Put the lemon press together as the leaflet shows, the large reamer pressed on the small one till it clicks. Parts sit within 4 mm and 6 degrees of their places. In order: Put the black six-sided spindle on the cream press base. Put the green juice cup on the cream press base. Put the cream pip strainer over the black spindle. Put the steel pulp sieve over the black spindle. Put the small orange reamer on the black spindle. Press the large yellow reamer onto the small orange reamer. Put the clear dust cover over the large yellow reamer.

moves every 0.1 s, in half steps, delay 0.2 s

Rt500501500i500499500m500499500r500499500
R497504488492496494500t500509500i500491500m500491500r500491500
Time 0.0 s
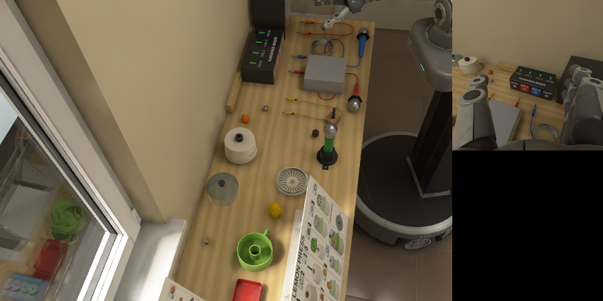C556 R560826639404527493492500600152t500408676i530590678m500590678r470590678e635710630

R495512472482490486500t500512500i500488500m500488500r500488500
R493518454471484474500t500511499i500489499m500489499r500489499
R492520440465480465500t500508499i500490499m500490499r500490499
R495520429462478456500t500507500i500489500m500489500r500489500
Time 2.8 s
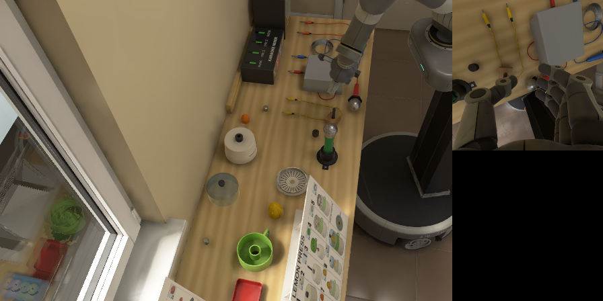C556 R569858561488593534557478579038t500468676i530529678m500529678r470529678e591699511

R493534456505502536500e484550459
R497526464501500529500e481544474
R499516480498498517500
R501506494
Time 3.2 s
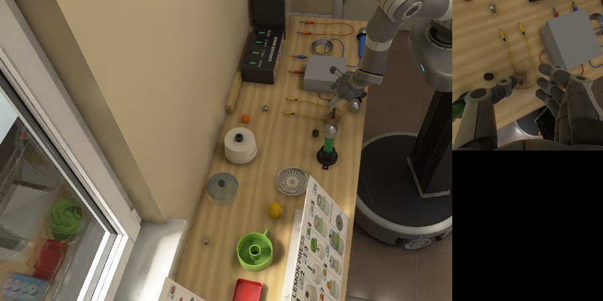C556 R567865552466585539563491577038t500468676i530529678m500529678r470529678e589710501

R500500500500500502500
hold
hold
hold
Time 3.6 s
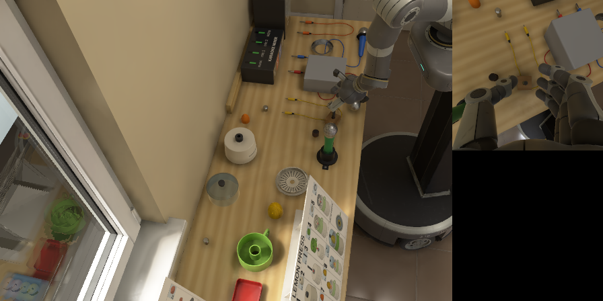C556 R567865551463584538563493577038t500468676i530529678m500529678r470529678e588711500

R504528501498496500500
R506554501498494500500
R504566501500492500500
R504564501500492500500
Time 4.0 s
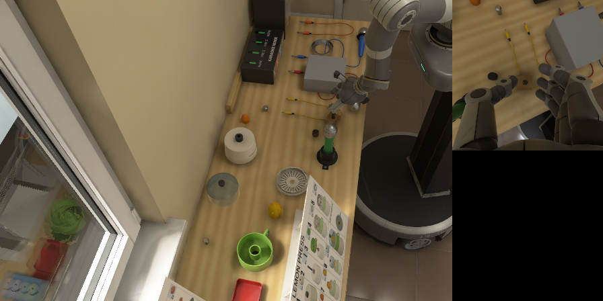C556 R567871552462585537561493579038t500468676i530529678m500529678r470529678e583718500

R504554499
R502538500
R500520500500498498500
hold
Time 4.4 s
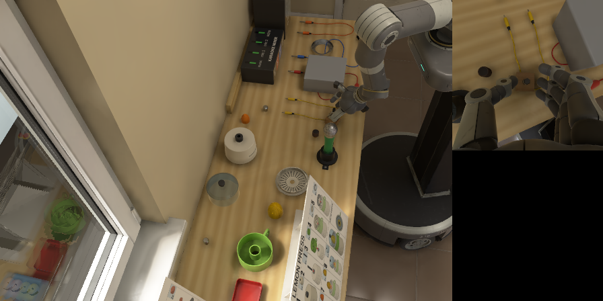C556 R568883552460584536559493581038t500468676i530529678m500529678r470529678e577731499

hold
hold
hold
Rt500514500m500494502
hold
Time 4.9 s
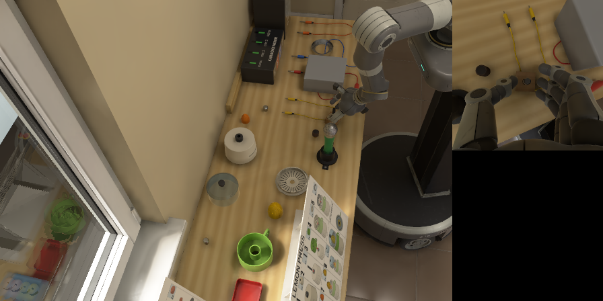C556 R568884552461585535558493581038t500468676i530529678m500529678r470529678e577732500

Rt500513500m500493501
Rm500490500
Rm500490499
Rm500489498
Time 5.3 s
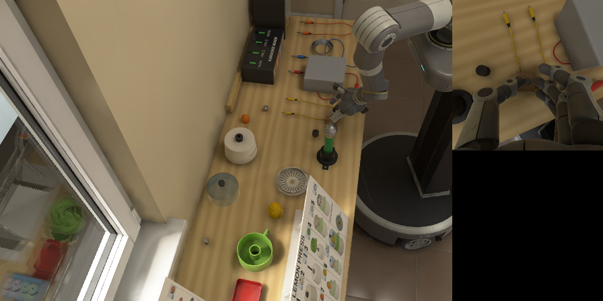C556 R568884552461585535558493581017t500482676i530529678m500522680r470529678e577732500

hold
Rt500501500m500492498
Rt500502499m500489496
Rt500504498m500487495
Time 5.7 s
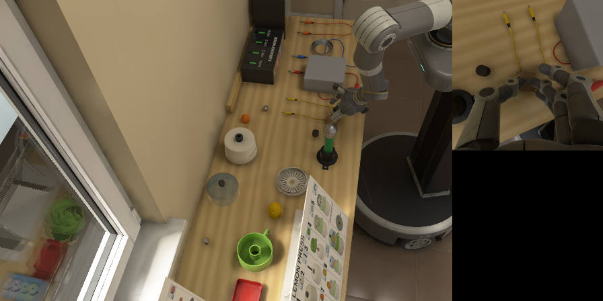C556 R568884552461585535558493581008t500482676i530529678m500514679r470529678e577732500

Rt500505498m500486494
Rt500507497m500486494
R500496500t500509497
R498472500
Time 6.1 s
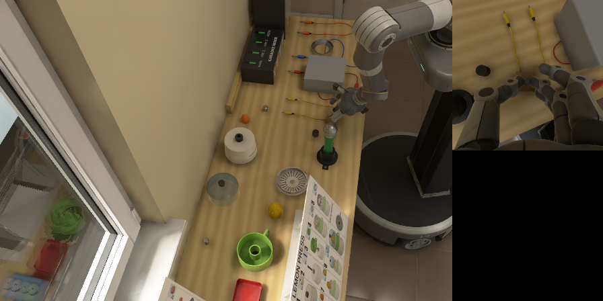C556 R568884552461585535558493581007t500481676i530529678m500512679r470529678e577732500

R489448499500498500500
R459446492500490500500
R426458485500480500500e520446516
R413466482500472500500
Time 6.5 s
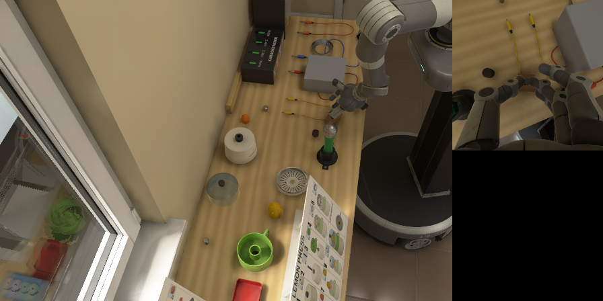C556 R564875551459585534555493583007t500482676i530529678m500512679r470529678e580721502

R415468480500468500500
R417470481500466502500
R415470482500466502500
R415472480498466500500
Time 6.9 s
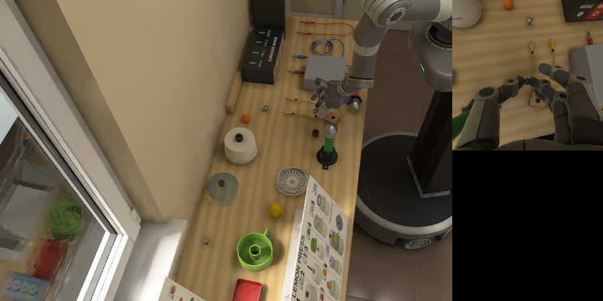C556 R545868546452585524534493594007t500482676i530529678m500512679r470529678e582713508

R417472479498464500500e494476549
R417474479500464500500
R416474477500466500500
R414476478498466500500
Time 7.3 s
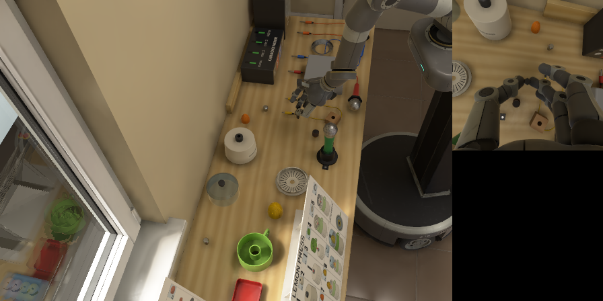C556 R526862541448585511508492599007t500482676i530529678m500512679r470529678e581708517

R414478478498464500500
R416478475498464500500
R415478473498464500500
R413480474498464500500
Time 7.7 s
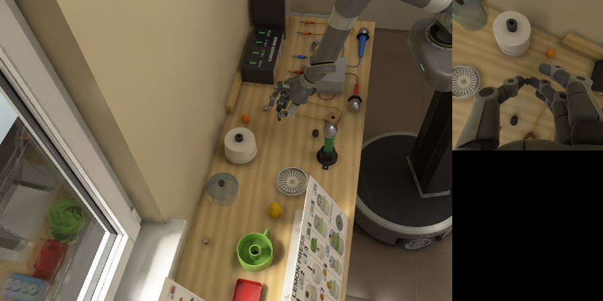C556 R504856534447585494478492597007t500482676i530529678m500512679r470529678e577706531

R414484476498466499500
R417488473498466499500
R421492472498468500500
R432498475498478500500
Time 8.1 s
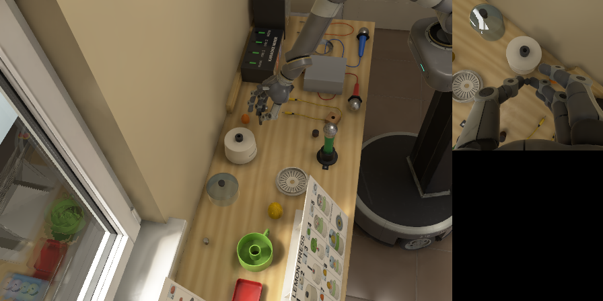C556 R486853528451585481453492588007t500482676i530529678m500512679r470529678e572710552

R452504481498488500500
R478506487
R494502493
R501500498
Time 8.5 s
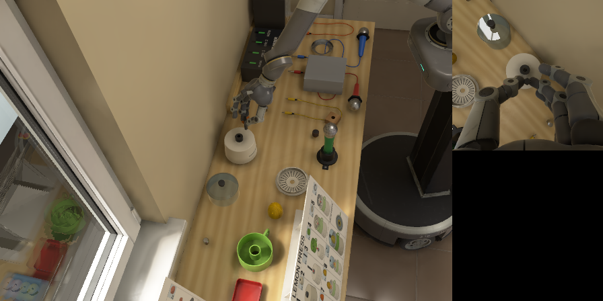C556 R477854524453585477446493584007t500482676i530529678m500512679r470529678e568719564

hold
hold
hold
hold
R481502490500498500500
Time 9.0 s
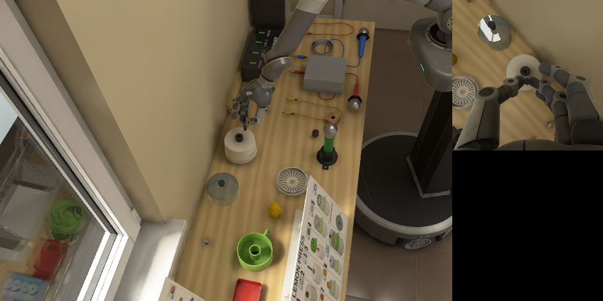C556 R477854524452585477446493584007t500482676i530529678m500512679r470529678e568719564

R464504480
R465510482500498500500
R478514485
R491510496
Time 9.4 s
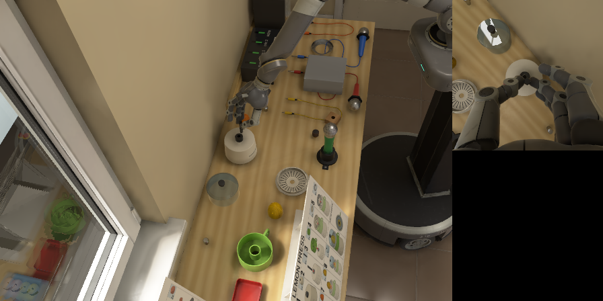C556 R471856521453585476445493583007t500482676i530529678m500512679r470529678e566724564

hold
hold
hold
hold
R500500498500498500500
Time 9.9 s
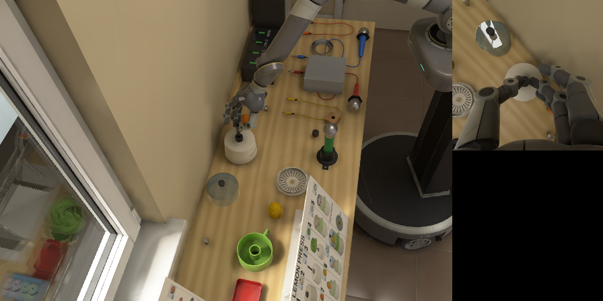C556 R470856520453585476445493583007t500482676i530529678m500512679r470529678e565726564

hold
R500504500
R500508500
R500512500
R500510500
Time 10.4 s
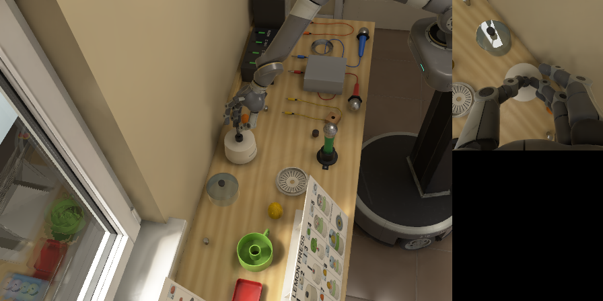C556 R470857520453585475444493583007t500482676i530529678m500512679r470529678e565727564

R500510500
R500510500
R500512500
R500512500
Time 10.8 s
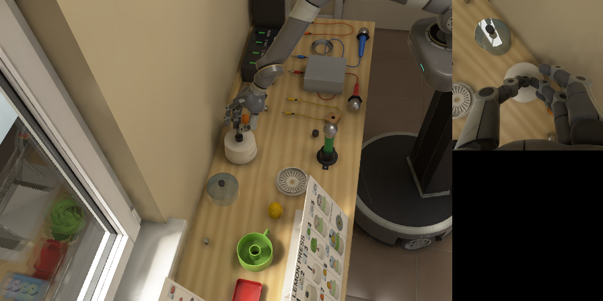C556 R470859520453585475444493582007t500482676i530529678m500512679r470529678e564728564

R500510500
R500510500
R500508500
hold
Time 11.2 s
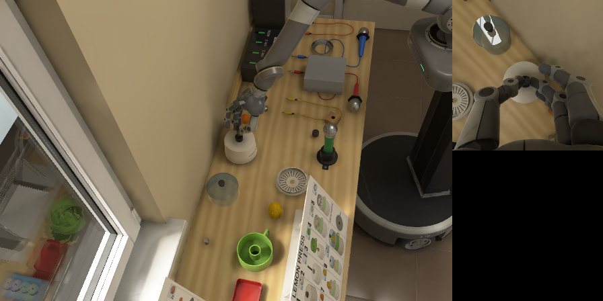C556 R470862520453585475444493583007t500482676i530529678m500512679r470529678e563730563

hold
R502500500t500501500m500499500
R500498500
R500498500t500499500i500501500m500501500r500501500
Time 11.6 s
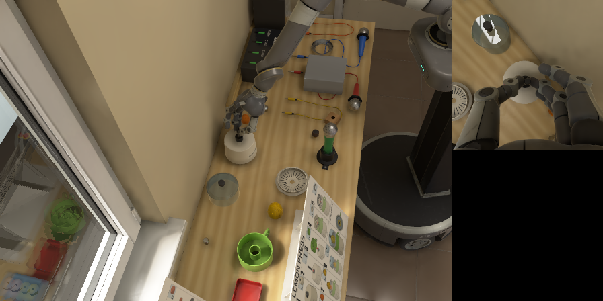C556 R470863520453585475444493583007t500482676i530529678m500512679r470529678e563730563

Rt500498500i500503500m500501499r500503500
Rt500497500i500504500m500502499r500504500
Rt500496500i500505500m500503500r500505500
Rt500489499i500506500m500515499r500506500
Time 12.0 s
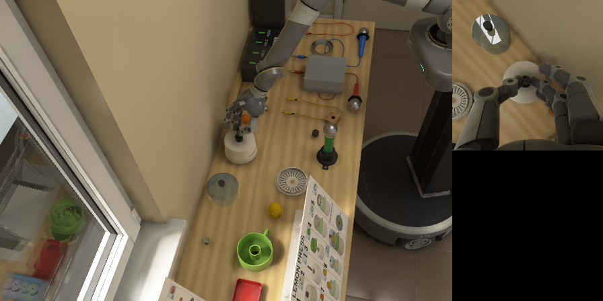C556 R470863520453585475444493583012t500480677i530531678m500514679r470532678e563730563

R500486500t500489499r500506500
R500460500t500483499i500512499m500518499r500513500
R499436488498498500500t500479500i500518500m500522500r500519500e517464519
R500428467498494500500t500475500i500524500m500525500r500525500e517468520
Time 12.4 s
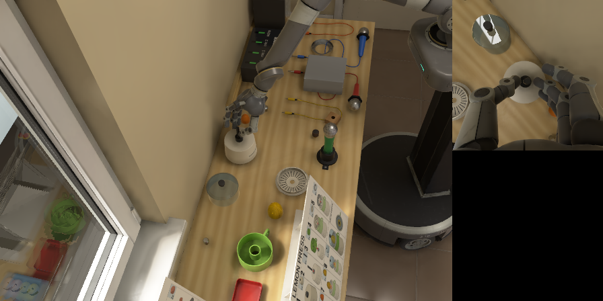C556 R470860520453585475444493583033t500471676i530537678m500527678r470538678e564727564

R498442443498488500500t500472500i500527500m500528500r500526500
R496468418496486501500t500474500i500526500m500528500r500523500
R496494406494484501500t500472500i500528499m500529500r500525500
R497514404494482501500t500476500i500516501m500518500r500515501
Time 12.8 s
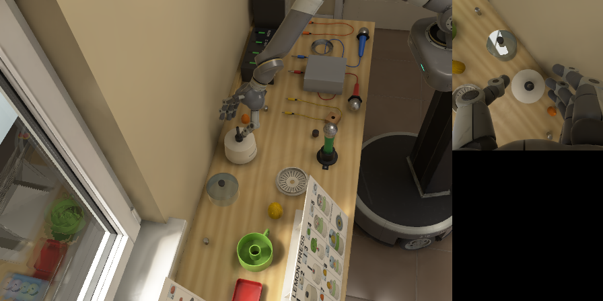C556 R470847511454584471439493579089t500443676i530565679m500556678r470566678e566723565

R498526408495484503500i500510499m500514499r500509500
R498532410493484504500t500490499i500501499r500504499
R496536410492484502500t500495499i500498499r500500499
R497538412494484501500i500497500m500502500r500498500
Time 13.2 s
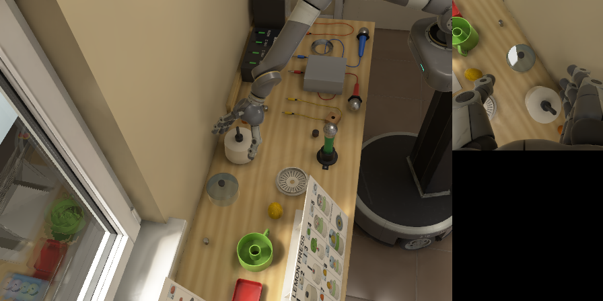C556 R469850489457582462430495571139t500418677i530586679m500580678r470585679e561733559

R497536412494484501500r500497500
R498534416494484501500
R497528429494488501500e490566478
R497516445497492503500e495546481
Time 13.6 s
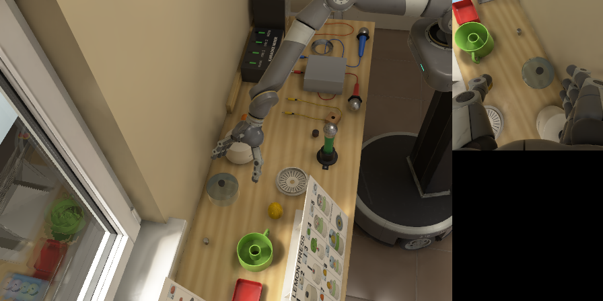C556 R469858469462580454421498562146t500414676i530584678m500584678r470584678e557749553

R500506465e497520480
R501502485
hold
hold
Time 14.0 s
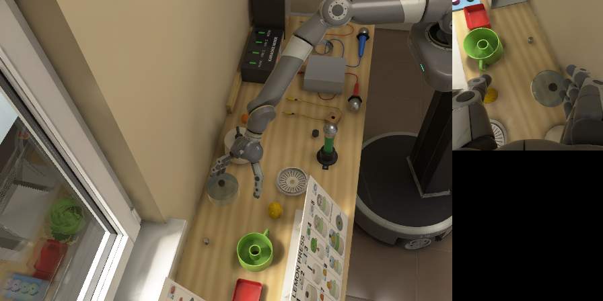C556 R469862459464579450418498557147t500414676i530584678m500584678r470583678e557756549

hold
B502500505
B509500518
R501500498 B517501536
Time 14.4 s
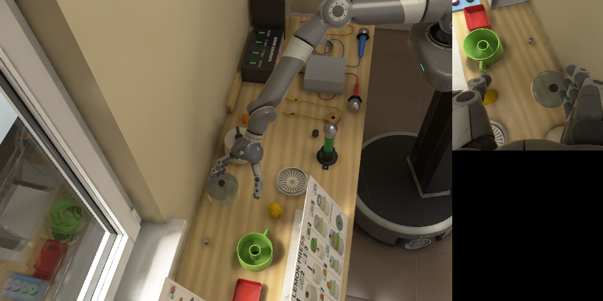C556 R469862459464579450418498557147t500414676i530584678m500584678r470583678e556756549

R501504494 B523501550
B527501557
R500498498500500500500 B528501558
R500498500 B524501553
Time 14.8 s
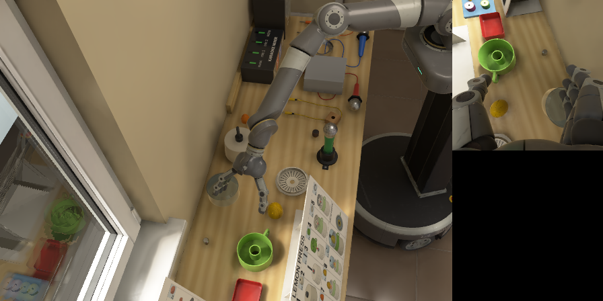C556 R474862434470579446412499547147t500414676i530584678m500584678r470583678e549756532

B518501540
R502498502 B510500521
R498496506
hold
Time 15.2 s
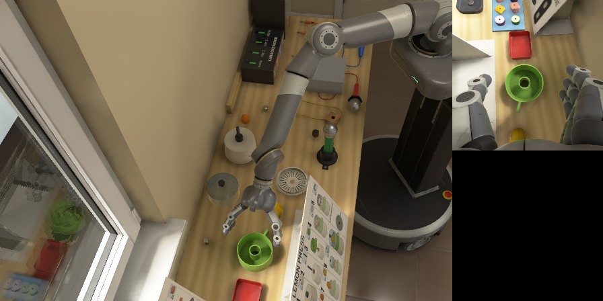C556 R483862405478579442406499534147t500414676i530584678m500584678r470583678e544755516

hold
hold
hold
hold
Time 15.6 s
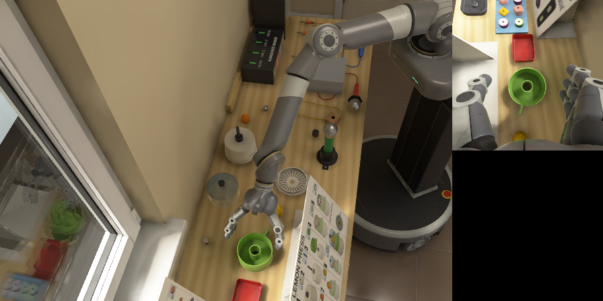C556 R483862405478579442406499534147t500414676i530584678m500584678r470583678e544756516

hold
hold
R496528504498500500500
R494558508
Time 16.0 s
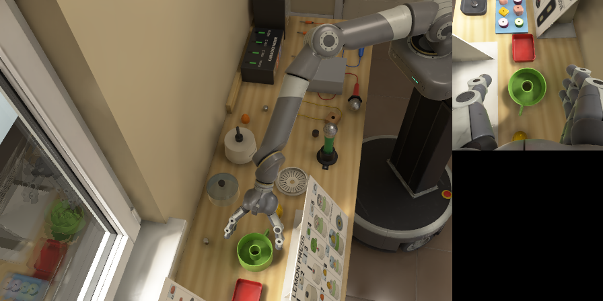C556 R483862406478579442406499534147t500414676i530584678m500584678r470583678e544756516

R494574508496498502500
R496572502494498502500
R498574504494500502500
R500572502496500502500
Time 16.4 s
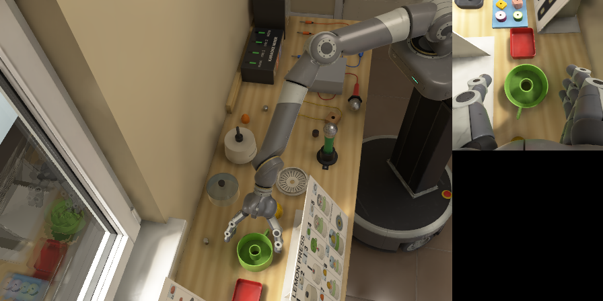C556 R482874407478577440406499533147t500414676i530584678m500584678r470583678e544770517

R500560500
R500544500
R500522502
hold
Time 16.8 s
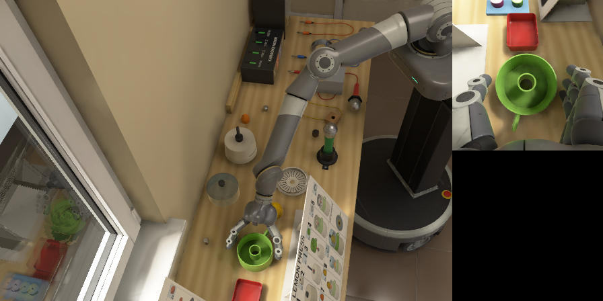C556 R481888407478576439405499533147t500414676i530584678m500584678r470583678e546783516

hold
R500500500
hold
hold
